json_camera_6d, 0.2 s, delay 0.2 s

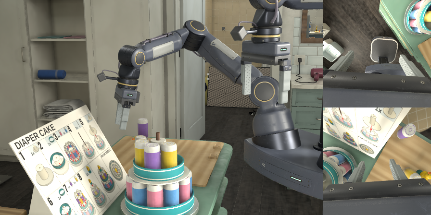R -135 52 1401, -18 97 16, -31 -21 93, 59. L 238 -33 987, 2 97 23, -50 -19 85, 110. Base. Camera 576, -2 -97 -23
{"right": {"position": [-0.135, 0.052, 1.401], "rotation": [-0.936, -0.114, -0.334, -0.305, -0.212, 0.928], "gripper": 0.059}, "left": {"position": [0.238, -0.033, 0.987], "rotation": [-0.866, 0.134, -0.482, -0.500, -0.190, 0.845], "gripper": 0.110}, "base": [0.000, 0.000, 0.000]}

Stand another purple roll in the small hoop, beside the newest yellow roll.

{"right": {"position": [-0.192, 0.062, 1.480], "rotation": [-0.794, -0.155, -0.588, -0.562, -0.178, 0.807], "gripper": 0.059}, "left": {"position": [0.238, -0.033, 0.988], "rotation": [-0.866, 0.135, -0.482, -0.500, -0.190, 0.845], "gripper": 0.110}, "base": [0.000, 0.000, 0.000]}
